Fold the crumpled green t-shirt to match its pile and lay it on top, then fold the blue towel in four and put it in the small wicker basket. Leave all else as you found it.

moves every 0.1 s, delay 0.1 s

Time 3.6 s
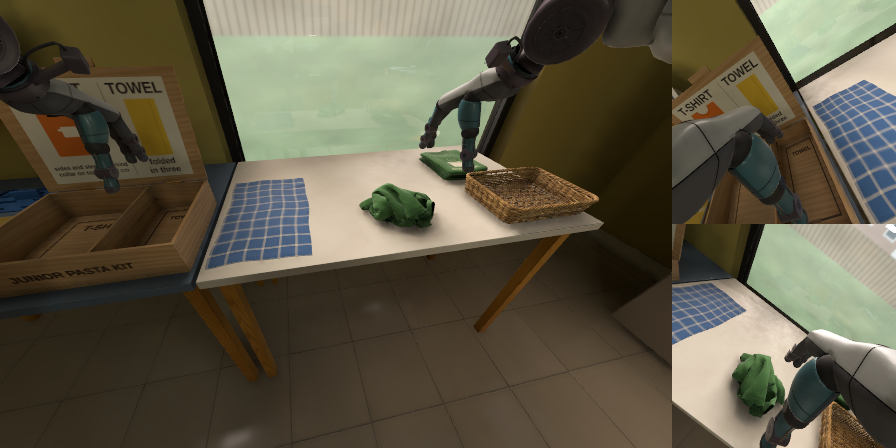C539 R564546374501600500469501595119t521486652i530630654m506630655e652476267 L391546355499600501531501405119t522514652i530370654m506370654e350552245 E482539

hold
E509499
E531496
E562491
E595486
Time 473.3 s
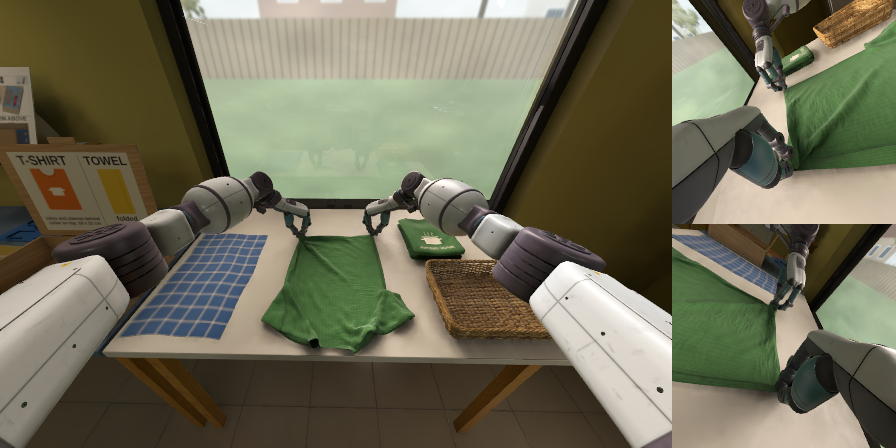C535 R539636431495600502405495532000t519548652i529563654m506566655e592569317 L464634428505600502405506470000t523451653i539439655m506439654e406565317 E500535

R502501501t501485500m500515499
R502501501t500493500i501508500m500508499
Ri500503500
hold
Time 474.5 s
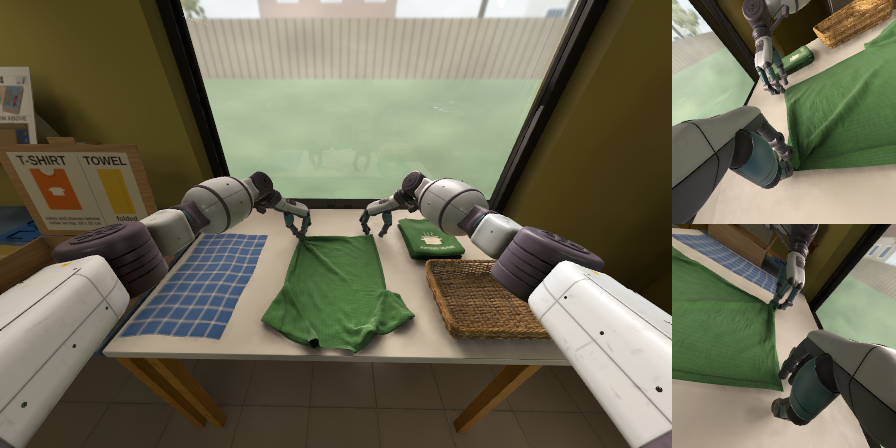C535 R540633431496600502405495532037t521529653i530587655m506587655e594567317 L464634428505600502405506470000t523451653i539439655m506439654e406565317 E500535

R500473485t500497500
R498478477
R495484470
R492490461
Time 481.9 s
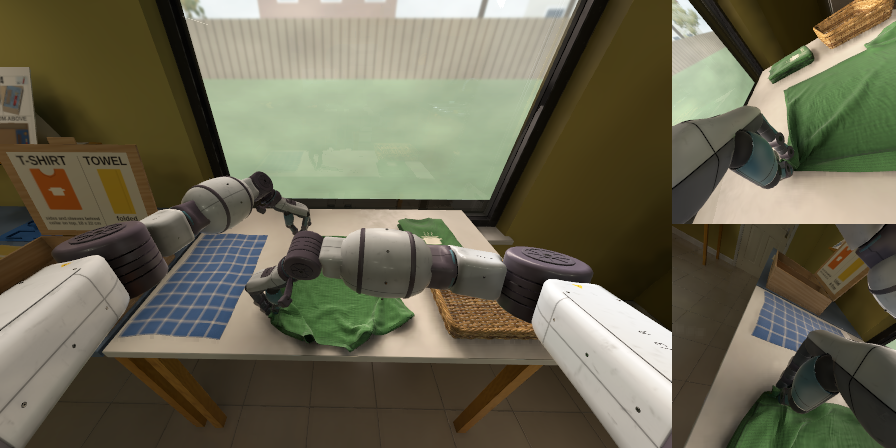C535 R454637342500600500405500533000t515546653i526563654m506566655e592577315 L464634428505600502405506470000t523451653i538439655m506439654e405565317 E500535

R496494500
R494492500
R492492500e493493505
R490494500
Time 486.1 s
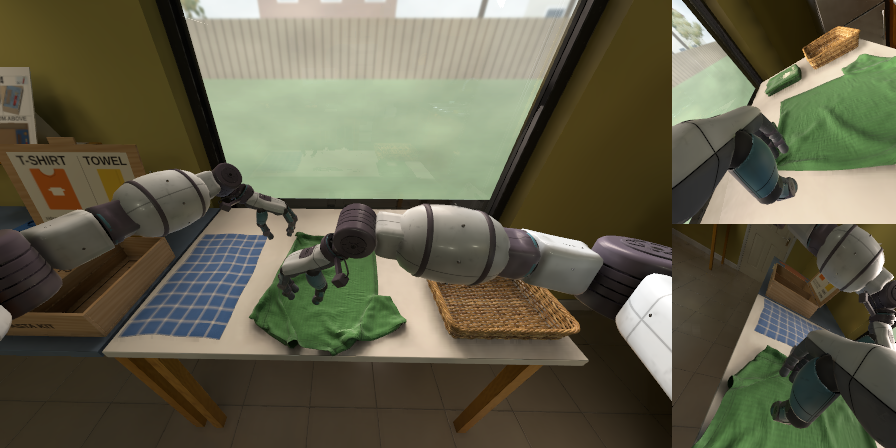C535 R484617339499600501404498529045t521525653i530591655m506591654e621565304 L448618404508600503404509473045t521475653i529410655m506409654e370559298 E500535

R541500500e534496475 L486501457
R542500500500499501500e533495473 L490499456499502500500
R542501499e532495472 L493501455
R543501500500498500500e530494472 L496501457499502500500
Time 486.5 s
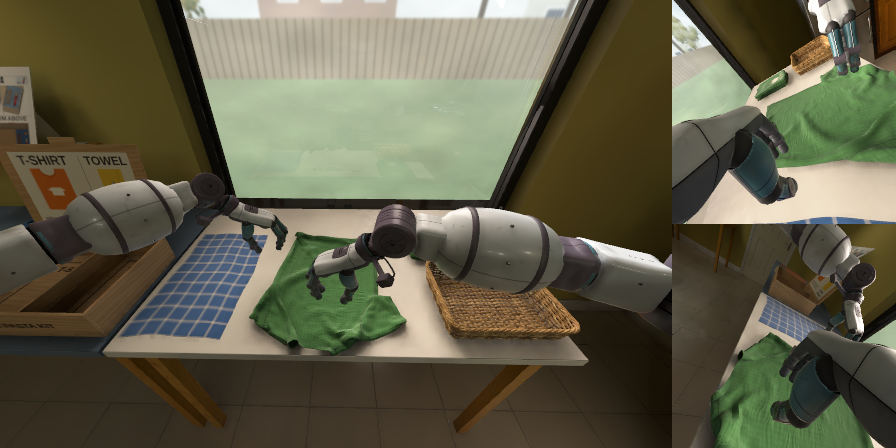C535 R500617339497600502404496528045t521525653i530591655m506591654e632563295 L443618387508600503404508475045t521475653i529410655m506409654e359558288 E500535

R544503501e528494472 L499503457498502500500
R545503502499498500500e526495471 L500503457499503501500
R545505502499498500500e524495471 L500503457499503501500
R543506502500498499500 L500504458499502501500
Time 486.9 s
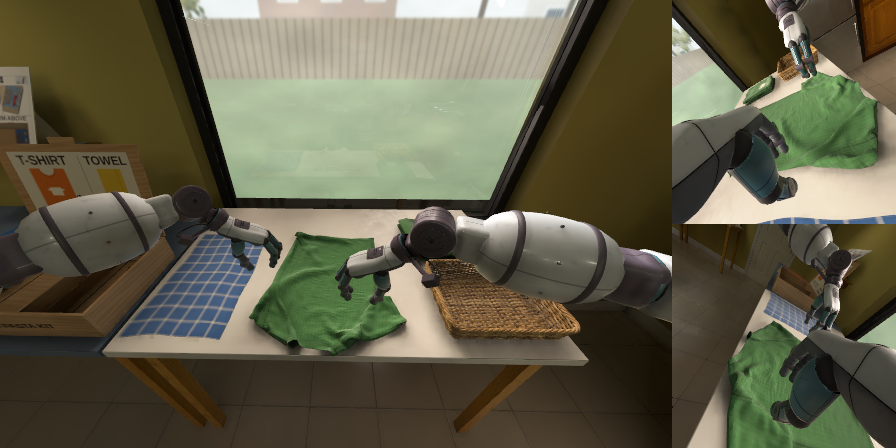C535 R522618339496600501403496525045t521525653i530591655m506591654e648560278 L443619366506600503403507479045t521475653i529410655m506409654e347556273 E500535

R540508502500498499500 L500506458498502501500e485495477
R535511503499498498500 L503510460498502502500e488495481
R531514503499499497500 L506513463498501504500e492497486
R523515504499500497500 L508514471499500504500
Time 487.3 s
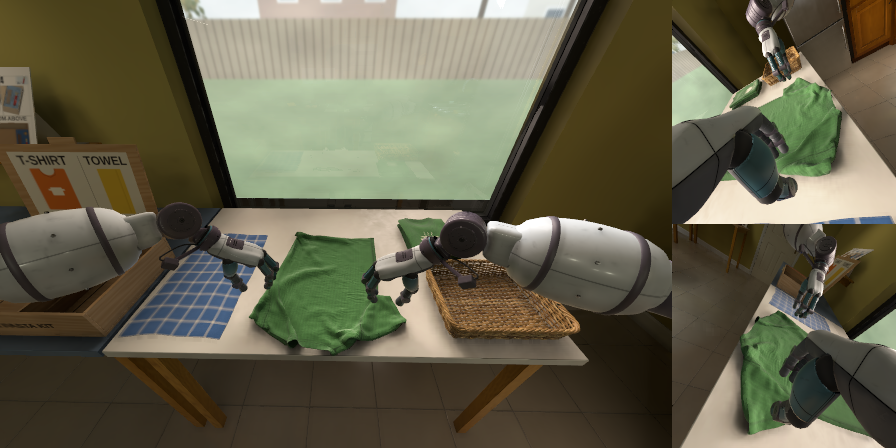C535 R538623340498600501402498522045t521525653i530591655m506591654e654559269 L444623348502600501402503480045t521475653i529410655m506409654e342554264 E500535

R515513503 L507511480499500502500
R507508501 L504507489
hold
R500500501500500499500
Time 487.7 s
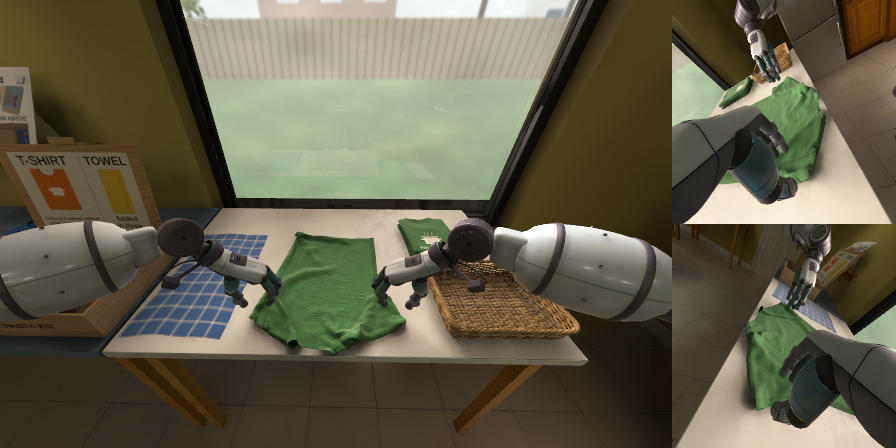C535 R542626341499600500402499522045t521525653i530591655m506591654e655560267 L446626342501600500402501480045t521475653i529410655m506409654e341554262 E500535

hold
L500501500
R500503499 L500504500
R500507499500501500500 L500507500500501501500
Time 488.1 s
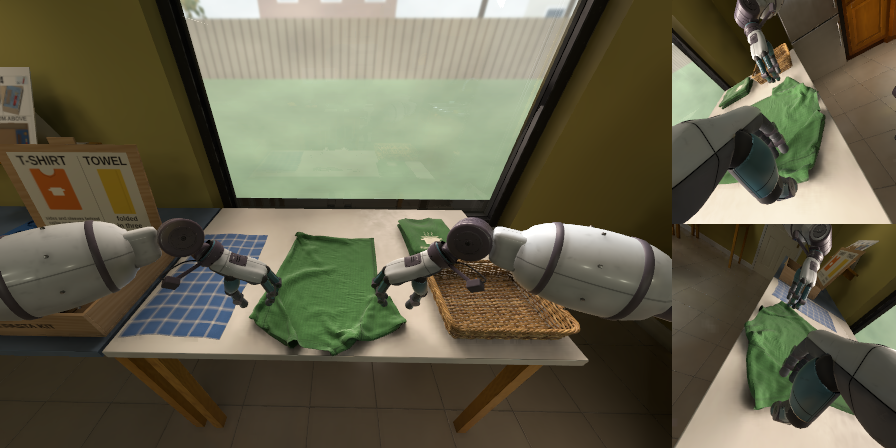C535 R542627341500600500402500522045t521525653i530591655m506591654e655560268 L446627342501600500402501480045t521475653i529410655m506409654e341554262 E500535

R499512499 L499510499
R499514499500502500500 L499513499500502500500
R499516498 L499515499
R499515498500501500500 L500514499500501500500
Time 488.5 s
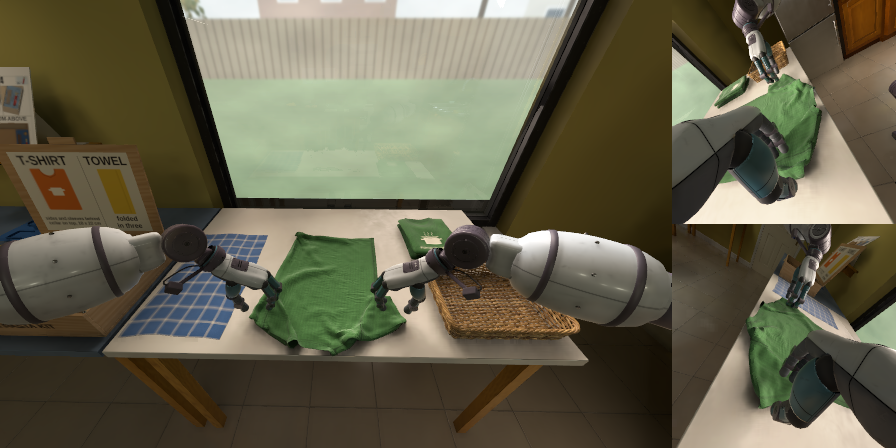C535 R542632341500600500403500524045t521525653i530591655m506591654e654562268 L445632342500600500402500482045t521475653i529410655m506409654e342556263 E500535

R500512498500501500500 L500511499500501500500
R500509499 L500508500
R500505499
L500502499
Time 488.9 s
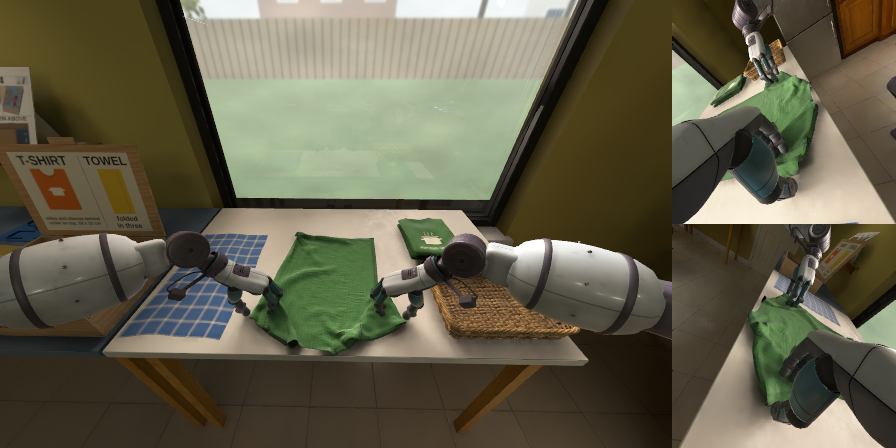C535 R541637340500600500403500525045t521525653i530591655m506591654e654564267 L445636342500600500401500483045t521475653i529410655m506409654e342558263 E500535

Li501499500
hold
Rt500503500i500498500m500498500 Lt500497500i501502500m500501500
Rt500506500i500495500m500495500 Lt500494500i500505500m500505500
hold
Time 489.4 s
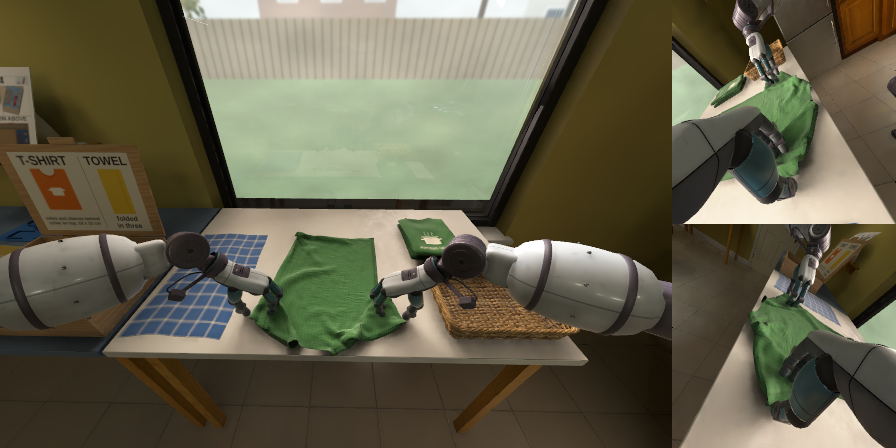C535 R541637340500600500403500525043t521527653i530590655m506590654e654564267 L445636342501600500401501483043t521474653i530411655m506410654e342558263 E500535

Rt500505500i500495500m500495500 Lt500495500i500505500m500504500
Rt500504500i500495500m500495500 Lt500496500i500505500m500504500
Rt500504500i500495500m500495500 Lt500496500i500505500m500504500
Rt500504500i500495500m500495500 Lt500496500i500505500m500504500
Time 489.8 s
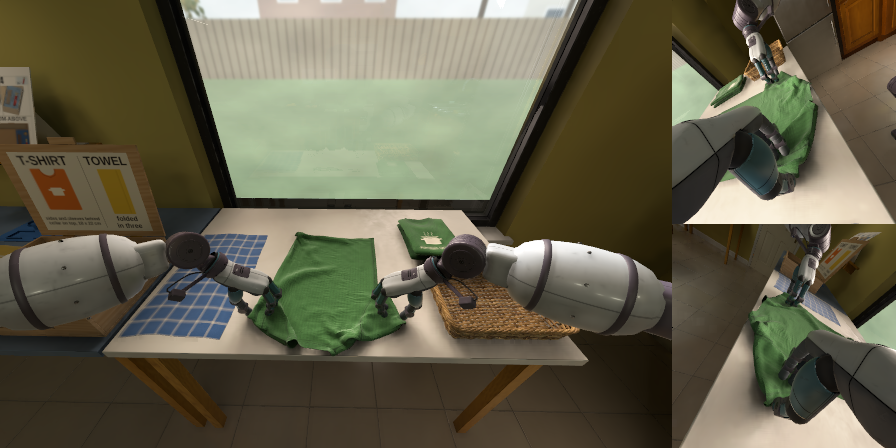C535 R541637340500600500403500525029t522533653i530583655m506582654e654564267 L445636342501600500401501483030t521467653i530417655m506416654e342558263 E500535

Rt500504500i500495500m500495500 Lt500496500i500505500m500504500
Rt500504500i500495500m500495500 Lt500496500i500505500m500504500
Rt500504500i500495500m500495500 Lt500496500i500505500m500504500
Rt500504500i500495500m500495500 Lt500495500i500506500m500504501
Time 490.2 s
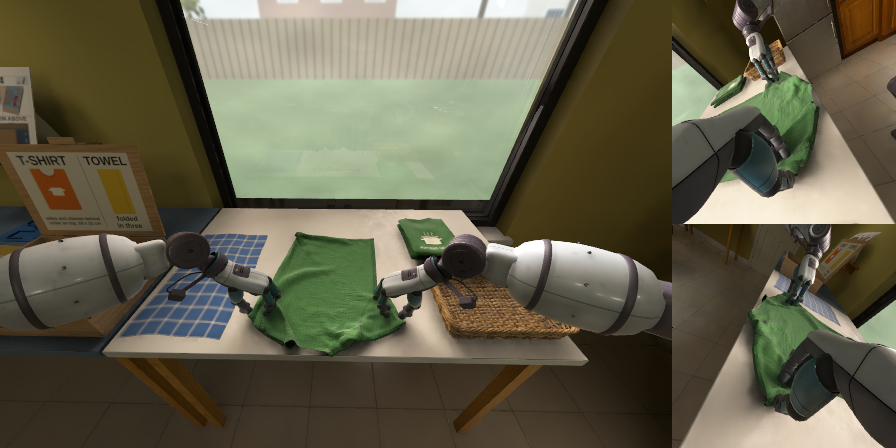C535 R541637340500600500403500525018t522538653i530577655m506577654e654564267 L445636342501600500401501483020t522462653i530422655m506421654e342558263 E500535

Rt500504500i500495500m500495500 Lt500495500i500506500m500504501
Rt500504500i500495500m500495500 Lt500495500i500506500m500505500
Rt499505500i500495500m500495500 Lt500495500i500507500m500506500
Rt499505500i500494500m500495500 Lt500495500i500507500m500506500
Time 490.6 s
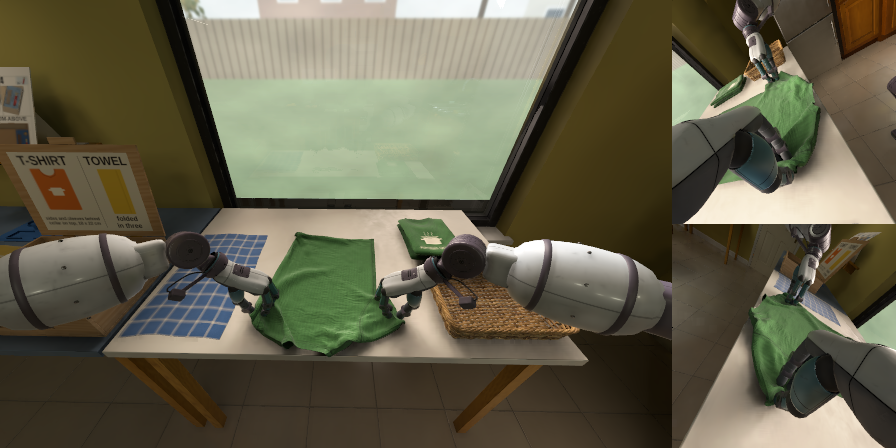C535 R541637340500600500403500525007t522543653i530571655m506571655e654564267 L445636342501600500401500483010t522457654i530428655m506426655e342558263 E500535

Rt500505500i500494500m500495500 Lt500495500i500508499m500505500
Rt500505500i500494500m500495500 Lt500494500i500508499m500506500
Rt500505500i500494499m500495500 Lt500493500m500506500
Rt500505500i500494499m500494500 Lt500497499i500503499m500506500
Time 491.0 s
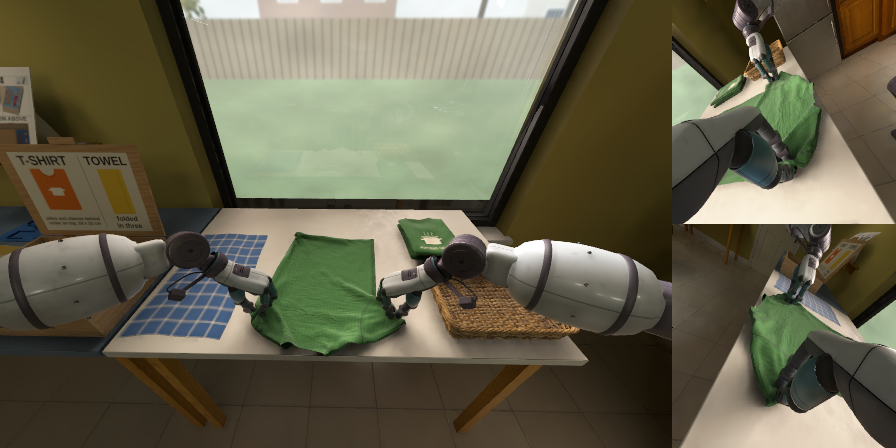C535 R541637340500600500403500525000t521547654i530565655m506565655e654564267 L445636342500600500401500483003t521456655i530433656m506432655e342558263 E500535

Rt500506500 Lm500507499
Rt500508499 Lt500488497i499508497m500503498
Rt501513496i499491497m500496498 Lt501478494i499515495m500505497
Rt503523491i499484493m500493496 Lt503469489i498520492m501507495
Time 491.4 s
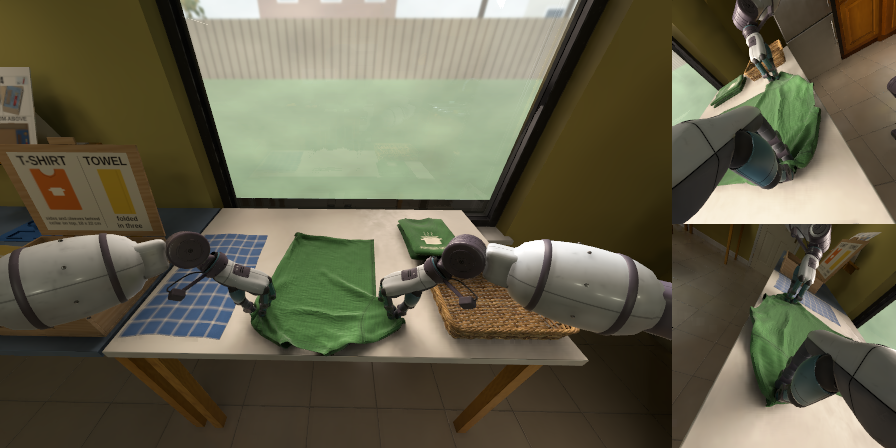C535 R541637340500600500403500525000t520550654i530565656m506561655e654564267 L445636342500600500401500483001t521455655i530433656m505434655e342558263 E500535

Rt504529488i499478491m501491495 Lt503467487i498523491m501509495
hold
hold
L500502500i495519492
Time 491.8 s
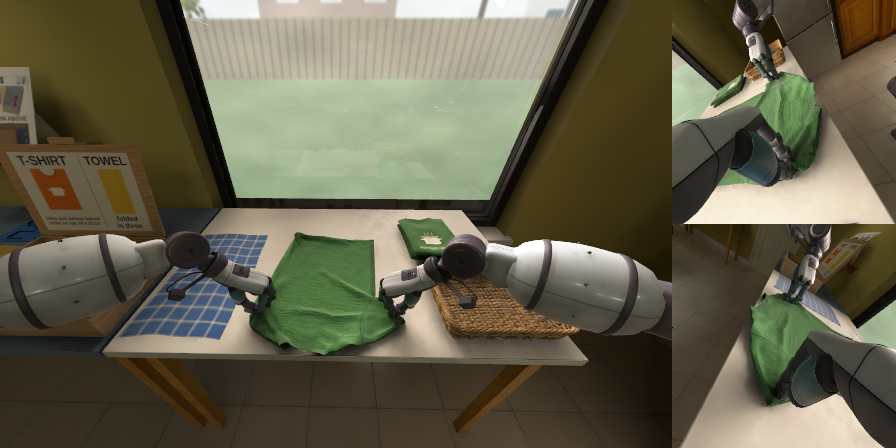C535 R541637340500600500403500525000t518552653i527563655m506560655e654564267 L445636342500600500401500483000t521454655i535439655m506435654e342558263 E500535

Li493516493
hold
Li500519492
hold
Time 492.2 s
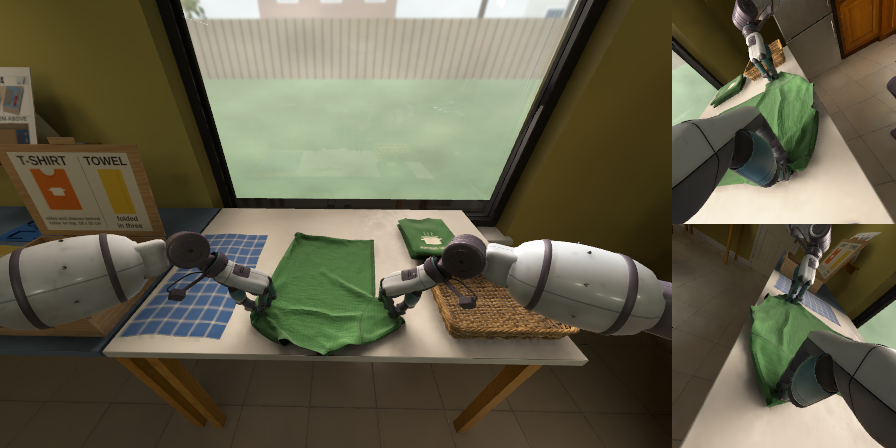C535 R541637340500600500403500525000t518552653i526563655m506560655e654564267 L445636342500600500401500483000t515454654i526436655m506434655e342558263 E500535

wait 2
R501499500 L499500500
R503497500501501501500 L499498500500501499500
R505495499 L499496500
R506493498500500502500 L499494500500500499500e498495498
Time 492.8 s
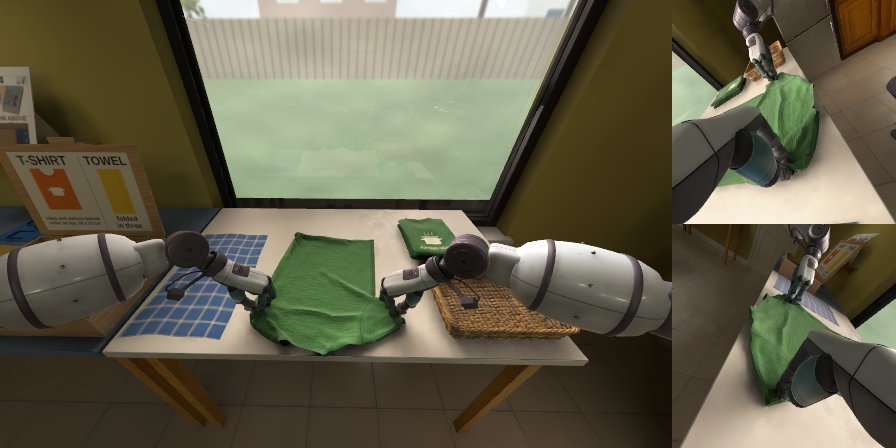C535 R543636340499600501403499526000t518552653i526563655m506560655e655563265 L445635342501600500401501484000t516454654i527436655m506434655e342558263 E500535

R506492498 L499492500501500498500
R507492499500500502500 L499492500501500498500
R507493499501500502500 L498493500500500498500
R506493498 L499493500
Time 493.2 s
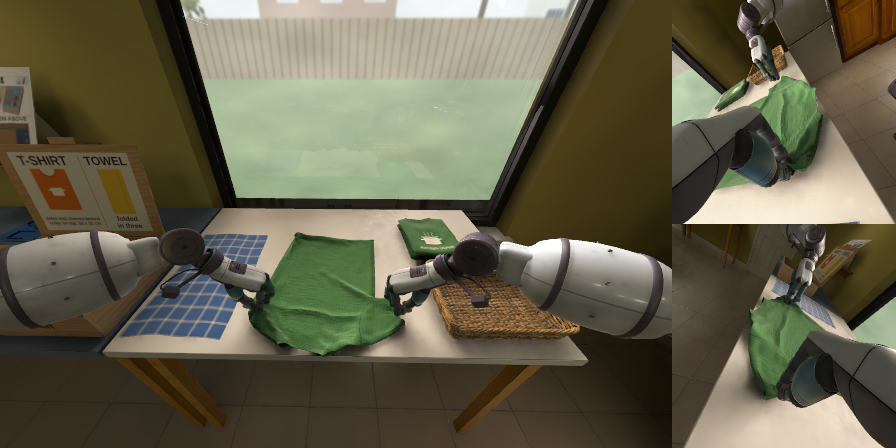C535 R545632339496600501403496526000t518552653i526563655m506560655e658562262 L445632342504600501401504484000t516454654i527436655m506434655e341557261 E500535

R505494498500500501500t503500500i503501500m499504500 L499494500500500499500
R504495499500500501500e503494497 L500495500500500499500
Rt503499500i503502500
Rt502500499m500502500
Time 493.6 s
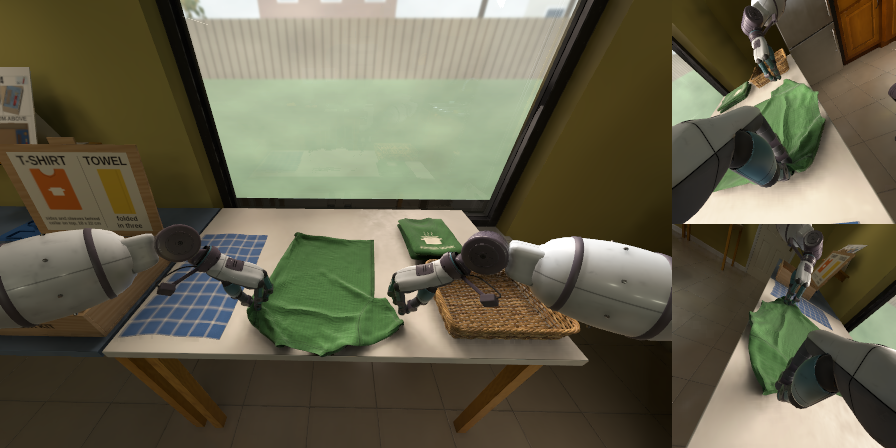C535 R547630338495600501403495526000t519550654i529562655m505564655e659560260 L445629342505600501401505484000t516454654i527436655m506434655e341556261 E500535

Ri501503500
hold
Rt502504499i501502500m500499500
Rt502505499i500502500
hold
Rt502504499i500503500
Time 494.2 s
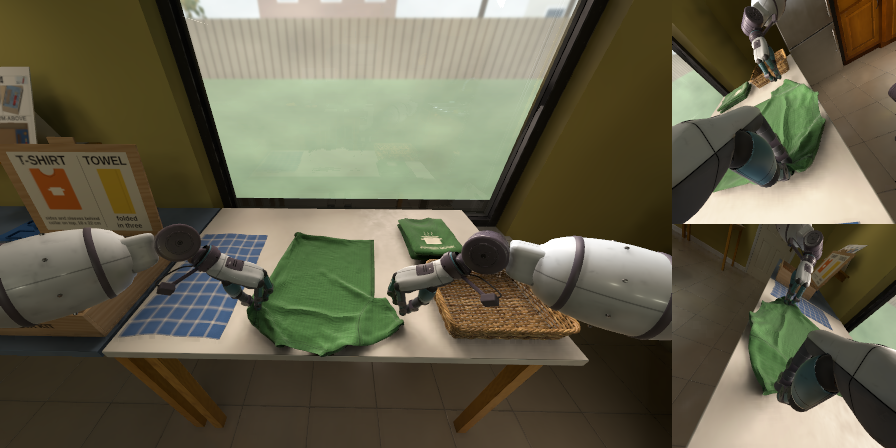C535 R547630338495600501403495526000t519549653i531561654m506564655e659560260 L445629342505600501401505484000t516454654i527436655m506434655e341556260 E500535

Rt502503499i501504500
Ri501504500
Ri501504500
Ri500504500
Ri500504500
Ri500504500
Ri501504500
Ri501504500
Ri501504500
Ri500504500
Ri500504500
Ri500504500
Ri501504500
Rt501502499i501504500
Ri501504500
Ri501504500
Rt502503499i500504500
R499498501i501505500
R498490505t501495501i501511502m500508501
R495481509500501500500t501480501i501522502m500521501
R491475515t501473501i500526501m500526501
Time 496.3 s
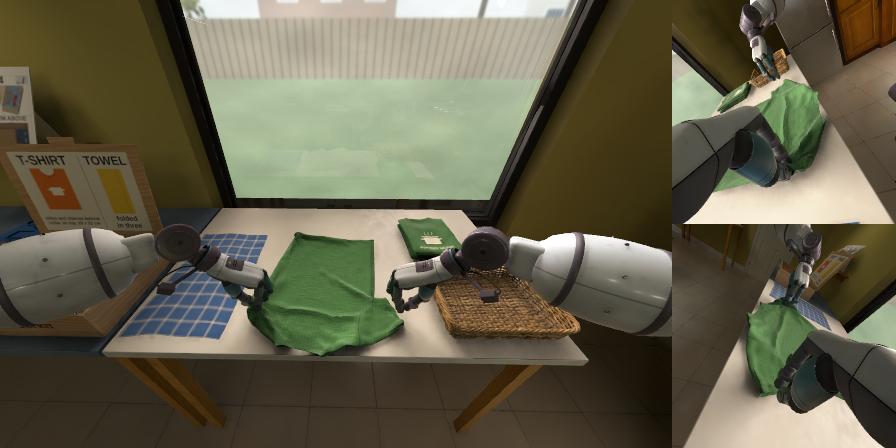C535 R546626340495600502404495526007t520544653i532572656m505572655e658559262 L445629342505600501401505484000t516454654i527436655m506434655e340556260 E500535

R487476521500502500500t501478500i499519500m500517499
R483483527500503500500t501489499i499512498m500511499
R481491530500503500500e483500528
R479495532500503500500i499503499e479501531
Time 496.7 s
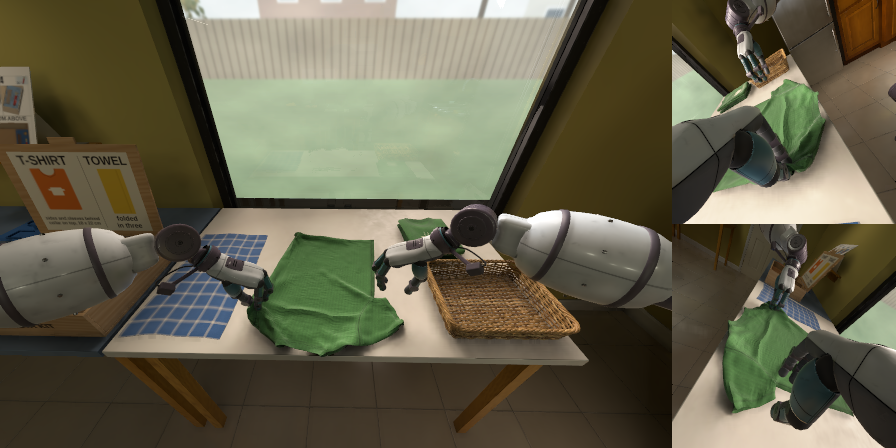C535 R539618351495600501405495530048t521523653i531592655m505591655e652559272 L445629342505600501401505484000t516454654i527436655m506434655e341556261 E500535

R477495535500503499500e477501532
R475496537500503499500i499500500e474502533
R474496538501503500500t501501501i500499500e472502533
R473497537501504500500i500499500
